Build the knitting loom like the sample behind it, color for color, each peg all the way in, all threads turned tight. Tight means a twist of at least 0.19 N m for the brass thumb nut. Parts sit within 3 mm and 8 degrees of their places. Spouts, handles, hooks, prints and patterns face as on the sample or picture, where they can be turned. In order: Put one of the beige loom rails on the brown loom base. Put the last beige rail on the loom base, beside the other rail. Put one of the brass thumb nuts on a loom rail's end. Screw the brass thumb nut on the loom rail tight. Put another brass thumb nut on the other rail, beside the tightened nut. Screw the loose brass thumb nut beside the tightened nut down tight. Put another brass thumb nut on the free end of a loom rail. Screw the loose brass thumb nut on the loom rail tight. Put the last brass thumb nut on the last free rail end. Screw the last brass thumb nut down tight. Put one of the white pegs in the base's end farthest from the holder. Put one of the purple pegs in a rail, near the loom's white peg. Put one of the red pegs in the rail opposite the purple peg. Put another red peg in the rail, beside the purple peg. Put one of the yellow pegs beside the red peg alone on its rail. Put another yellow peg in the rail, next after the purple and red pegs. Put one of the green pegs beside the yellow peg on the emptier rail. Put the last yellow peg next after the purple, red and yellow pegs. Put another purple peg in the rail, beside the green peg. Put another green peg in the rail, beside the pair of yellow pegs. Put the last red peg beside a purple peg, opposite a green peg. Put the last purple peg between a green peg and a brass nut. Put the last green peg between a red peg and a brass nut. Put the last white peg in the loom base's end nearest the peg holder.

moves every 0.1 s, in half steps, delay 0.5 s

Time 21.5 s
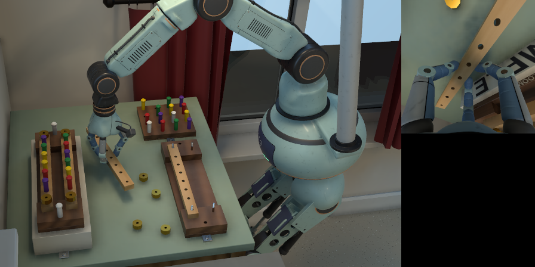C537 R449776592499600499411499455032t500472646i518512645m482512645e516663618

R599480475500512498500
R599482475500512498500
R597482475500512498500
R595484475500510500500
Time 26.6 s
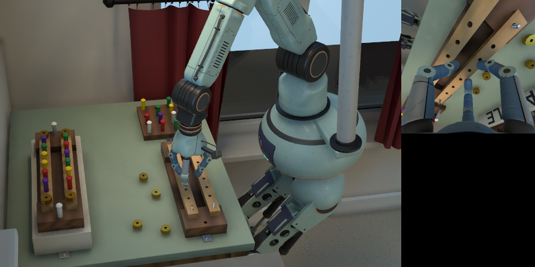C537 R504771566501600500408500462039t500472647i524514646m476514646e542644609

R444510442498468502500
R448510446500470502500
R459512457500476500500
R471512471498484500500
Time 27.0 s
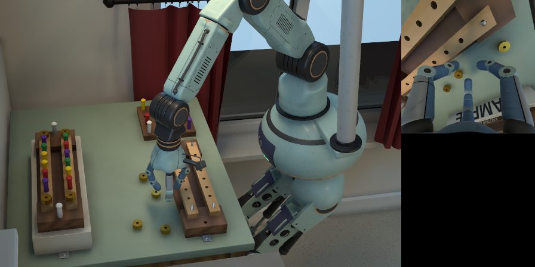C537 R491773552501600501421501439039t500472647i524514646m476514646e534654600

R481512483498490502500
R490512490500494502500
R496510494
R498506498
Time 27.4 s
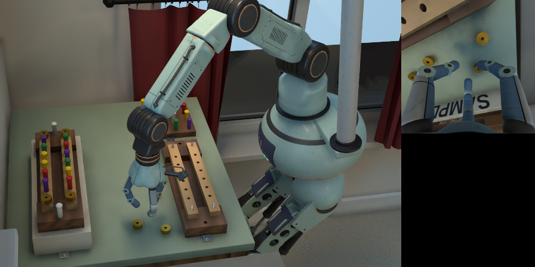C537 R478775540500600500437500422039t500472647i524514646m476514646e528666592

hold
hold
hold
R500510500
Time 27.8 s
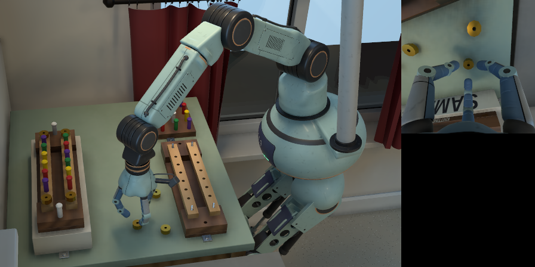C537 R474778535500600500445500417039t500472647i524514646m476514646e526672589

R500518500498500500500
R500524502
R502524502t500506500i495497500m505497500
R502522500t500503500i499499500m501499500
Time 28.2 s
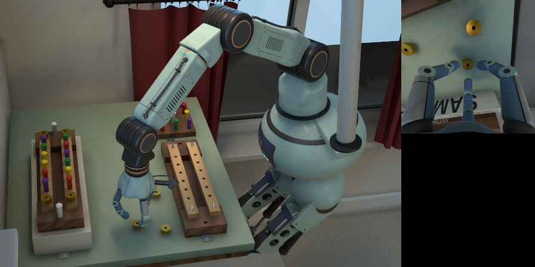C537 R473779535499600500445500417039t500472647i524514646m476514646e525673589

R500518500t500505499i494497498m506496498
Rt500505500i496498500m504498500
hold
R500500500t500504500i498499501m502499501
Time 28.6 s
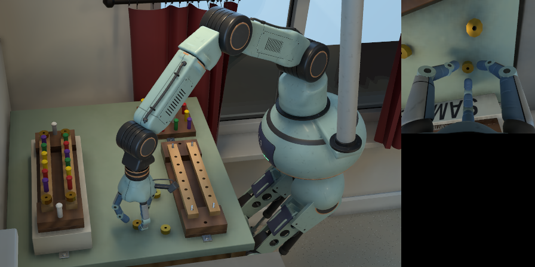C537 R473783535499600499445499417039t500472647i524514646m476514646e525674588

Rt500504500i496498500m503498500
Ri496498500m504497500
Rt500502499i496498498m504498498
Rt500505497i493496496m508495496
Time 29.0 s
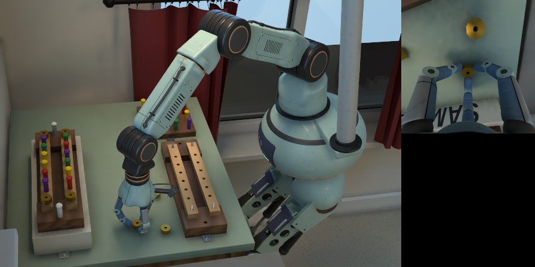C537 R473786535499600499445499417026t500479646i519511646m482511646e524676588

Rt500507496i491495495m509494495
R500498500
R500484500t500507497m509495495
R504470500500498500500i491495495m510495495
R522458503500490500500i491494495
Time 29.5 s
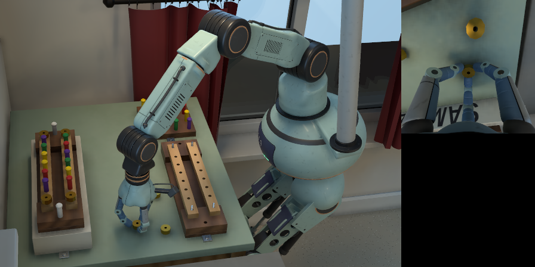C537 R474786535499600499445499417022t500482647i517510647m483510647e524676588

R542452507500480500500t500507497
R560456510500470500500i490494495
R572464512502464498500t500508497m510494495
R574470512502464498500t500509496i489494494m511493494
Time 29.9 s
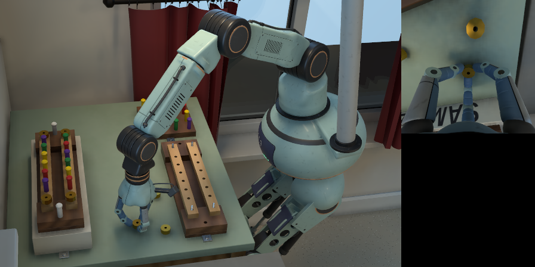C537 R474785535499600499445499417020t500483646i516509646m484509646e524675588

R572472512500464500500i488493494m512493494
R570474512500464500500
R568476512500466498500
R558482508500472498500
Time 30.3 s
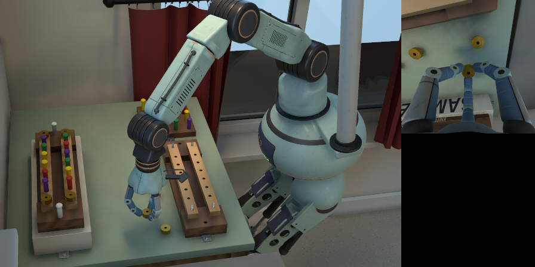C537 R482775536499600499457499410020t500483646i516509646m484509646e530665591

R542492507502480500500
R526500503502486500500
R514504502500492498500
R508506502
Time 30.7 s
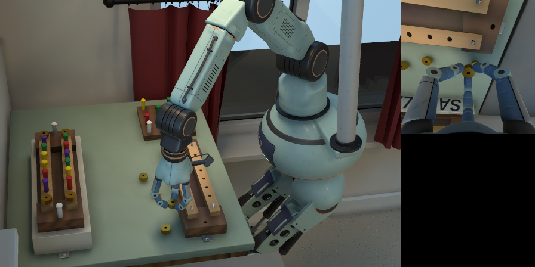C537 R496770538499600499480499402020t500483646i516509646m484509646e539654595

R504506500
R500504500
hold
R500500500
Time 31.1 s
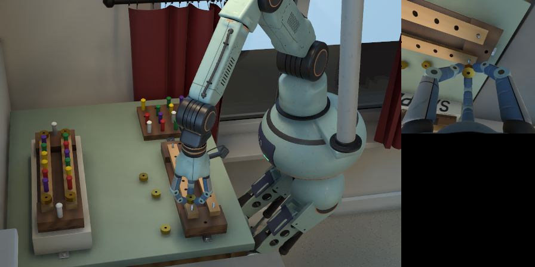C537 R507767540499600500500500400020t500483646i516509646m484509646e544650597

hold
Rt500512494i486492492m514492492
R500504500t500517491i479488487m520489487
R500508502m521488487
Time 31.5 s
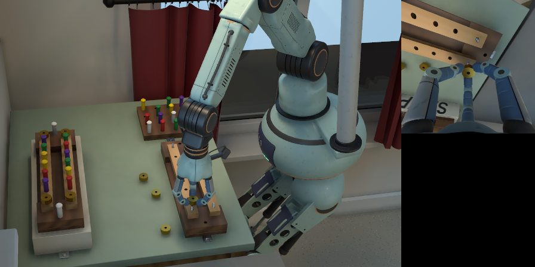C537 R509768540500600499501499400020t500483646i516509646m484509646e543650597

R500510502t500517491i478488486
R500510500
R500510500
R500510500
R500510500
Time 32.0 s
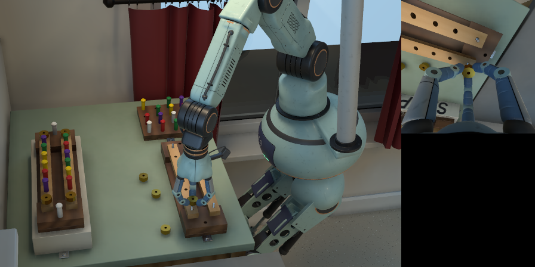C537 R509769540500600499501499400019t500483645i516509646m485509645e543650597

R500510500500502500500
R500506500500520500500
R500502500500544500500
R502500498500572500500
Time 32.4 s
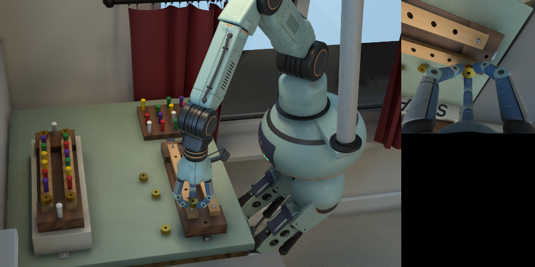C537 R509771540500600499501499400019t500484645i516509646m485508645e543651596

R502500498500592500500
R500500498500602500500
R500500498500602500500
R500500498500600500500
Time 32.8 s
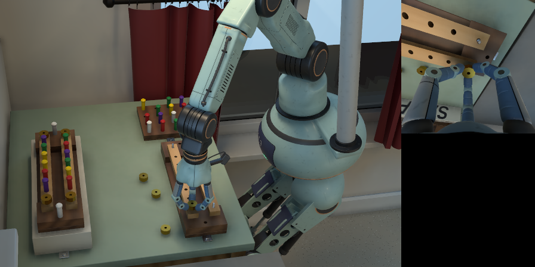C537 R508773540500600499495499400019t500484645i516509645m485508645e542652595

R500500498500604500500
R500500498498604500500m521490487
R500500498498602500500
R500500498500602500500
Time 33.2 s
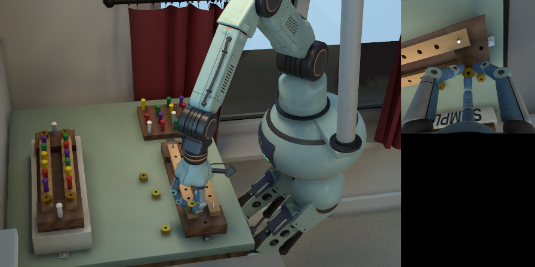C537 R508773540500600500445499417019t500483645i516509645m485508645e542652595

R498500498500602500500
R498500498500604500500
R498500500500602500500
R498500500500602500500
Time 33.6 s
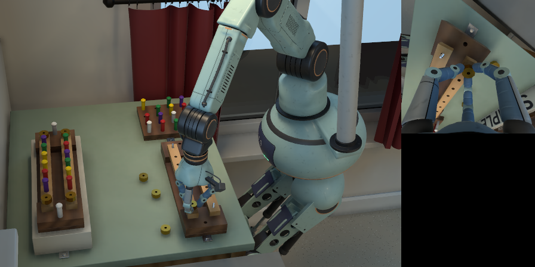C537 R509773540500600499401500487019t500483645i515509645m485508645e542652595

R498500500500604500500
R498500500500602500500
R498500500500598500500t500513494i483490491m516492492
R500500500500582500500t500504498i494497497m506497497
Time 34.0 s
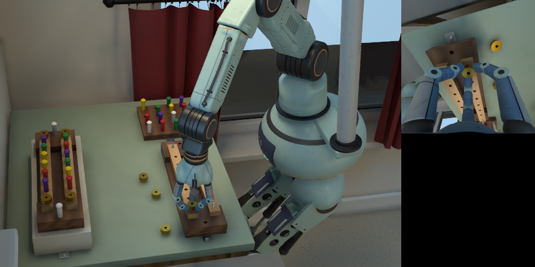C537 R509773540500600500420500560019t500484645i516509645m485509645e542652595

R500500502500562500500t500499500i501500500m499500500
R500500502500534500500t500497500i502502500m497501500
R498500500500506500500t500496500i504503500m496502500
R498500500500480500500t500493500i506504500m494504500
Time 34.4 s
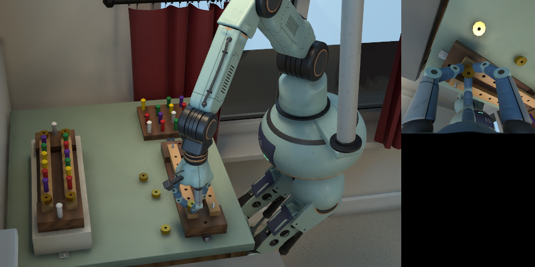C537 R509773540500600500483500599019t500483645i516509645m485509645e542652595

R500498500500458500500t500493501i505503501m495503501
R502498500500430500500
R500498500500408500500
R500500500500398500500
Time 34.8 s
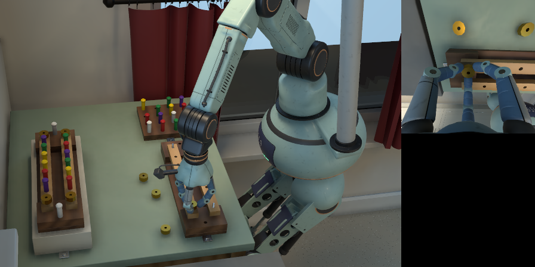C537 R509773540500600499529501596023t500481646i518509646m483510646e542652595

R500500500500398500500
R500500500500396500500m499500500
R500498500500396500500
R500498500500396500500
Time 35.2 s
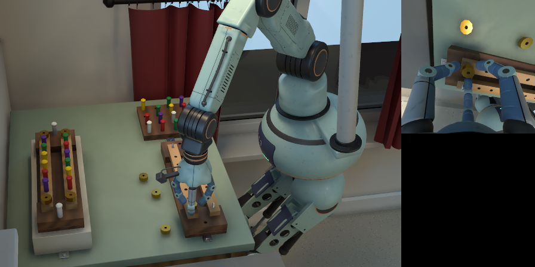C537 R508773540500600499500501600036t500474646i523513646m478513646e542652595

R500500500500396500500
R500500500500396500500
R500500500500398500500
R500498500500396500500
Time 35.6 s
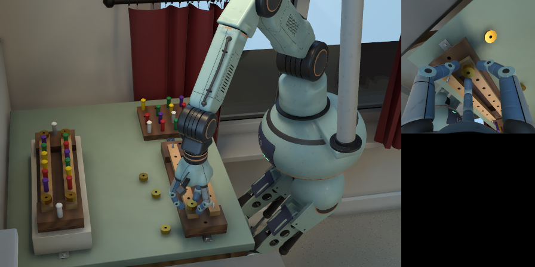C537 R508772540500600499430500571037t500473647i523513647m477513646e542652595

R500498500500396500500
R500498500500398500500
R500500500500396500500
R500500500500396500500
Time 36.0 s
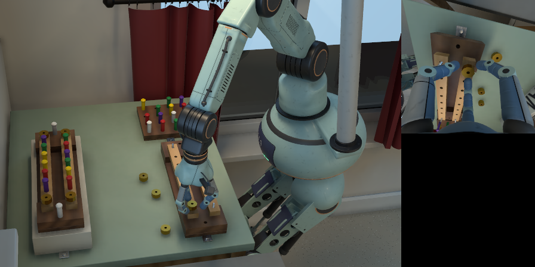C537 R508772540500600500400500502038t500473647i523513647m477513646e542652595

R500500500500396500500
R500500500500396500500
R500500500500396500500
R500500500500396500500
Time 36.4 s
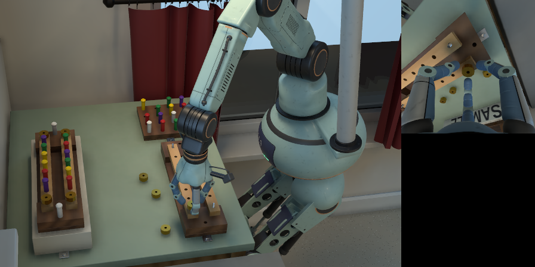C537 R508772540500600500421500439038t500473647i523513647m477513646e542652595

R500500500500398500500
R500502500500396502500
R500502500500396502500
R500500500500396500500
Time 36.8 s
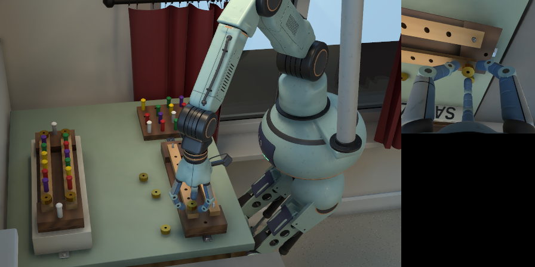C537 R508772540500600500486500401038t500473647i523513647m477513646e542652595

R500500500500396500500
R500502500500396500500
R500502500500396500500t500506500i495497500m505497500
R500500500500396500500t500503499i497499499m502499499
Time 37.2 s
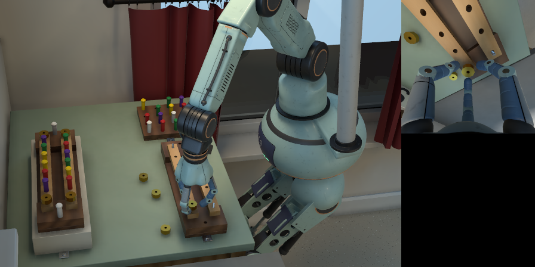C537 R508772540500600500567500426038t500473647i523513647m477513646e542652595

R500500500500400500500t500508497i489494496m510494496
R500500500500416500500t500505500i496498500m504498500
R500500500500438500500t500503501m502499501
R500500500500466500500t500499502i504502502m496503502
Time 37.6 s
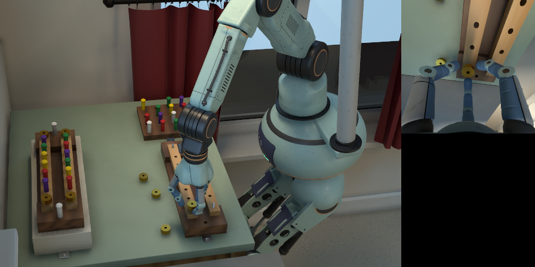C537 R508772540500600500600500494038t500473647i523513647m477513646e542652595

Rt500504498i492495496m507496497
Rt500513494i483490491m517491492
Rt500510495i486492493m514492493
R500500500498504500500t500512494i484490491m515492492
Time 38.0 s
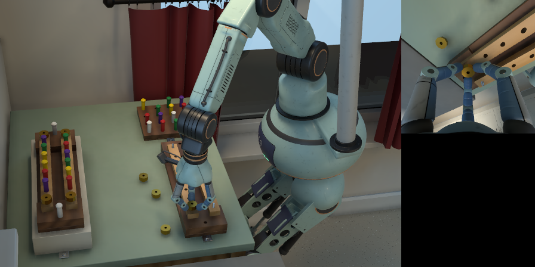C537 R508772540500600500579500561023t500480645i516510645m483509645e542652595

R500500500498520500500
R500498500500544500500t500512494i484490491m515491492
R500498500500572500500t500513494
R500500500500592500500i482490490m515490491
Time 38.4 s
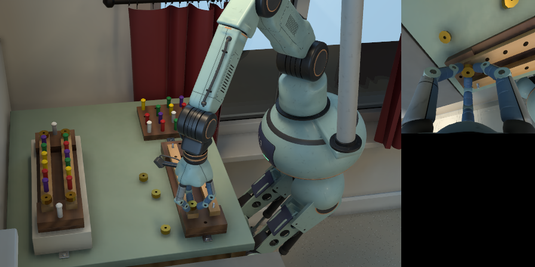C537 R508772540500600500569500572020t500482646i516509646m485509645e542652595

R500498500500602500500t500514493i481489489m516489490
R500498500500602500500t500516492i479488487m518487488
R500500500500604500500t500517491i478487486m520487487
R500498500500604498500
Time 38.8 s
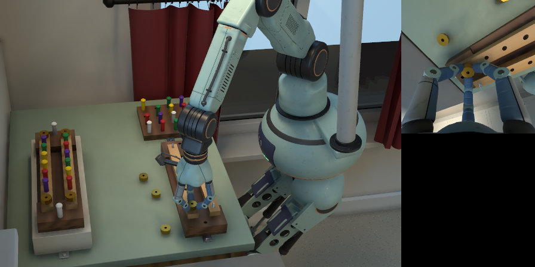C537 R508773540500600499577501564019t500482645i515509645m485509645e542652595

R498498500500604498500
R498500500500606500500i479487487
R500498500500604500500
R500498500500604500500
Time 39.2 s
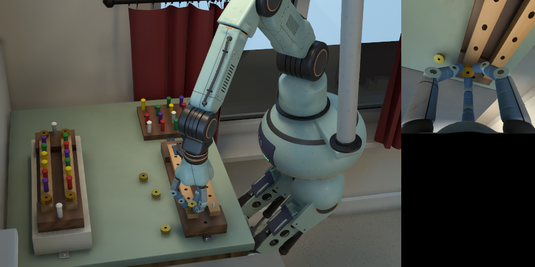C537 R509773540500600499600500502019t500482645i515509645m485509645e542652595

R500500502500604498500
R500498502500604498500i478487486m519486487
R500498502500602500500
R500500500500602500500
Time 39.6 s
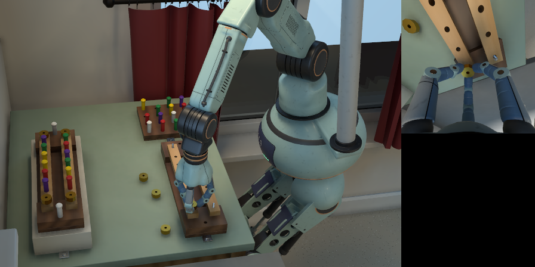C537 R508773540500600499573500431019t500482645i515509645m486509645e542652595

R500498500500604500500
R500498502500604500500
R502500502500604500500
R502498500500604498500
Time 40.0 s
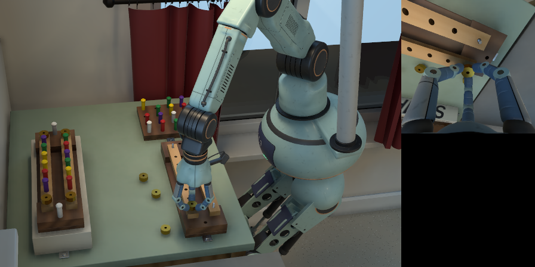C537 R508773540500600499494499400019t500482645i515509646m486509645e542652595

R502498500500604498500
R502500500500602500500
R502498500500602500500
R502498500500604500500i479486486m519485487
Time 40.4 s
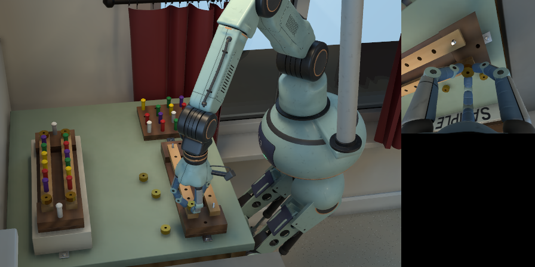C537 R508773540499600499426499433019t500482645i515509645m485509645e542652595

R502500500500604500500
R502498500500604500500
R502498500500604500500
R502500498500604500500
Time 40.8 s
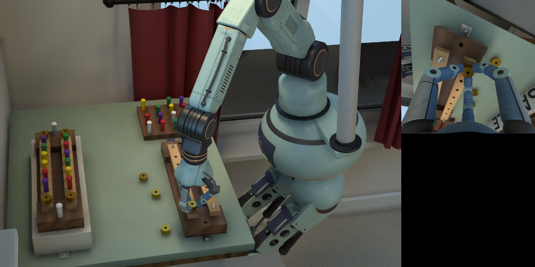C537 R508773540500600500400500504019t500482645i515509645m485509645e542652595

R502498498498604500500
R500498498498600500500t500513494i484489490m514488491
R500500498500584500500t500504498i494496497m505496497
R500498498500562500500t500499500i501500500m499501500
